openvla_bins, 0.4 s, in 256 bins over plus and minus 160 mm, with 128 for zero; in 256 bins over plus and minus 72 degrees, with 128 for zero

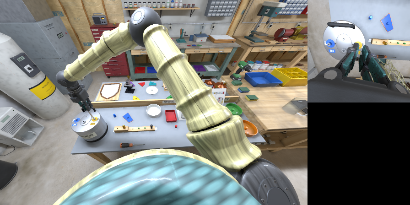R -456 30 711, -1 67 74, 99 13 -10, 12. Base. Head -20 48. Camera 872, 0 -67 -74

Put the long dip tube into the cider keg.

128 159 163 128 128 128 23 128 128 128 128 128
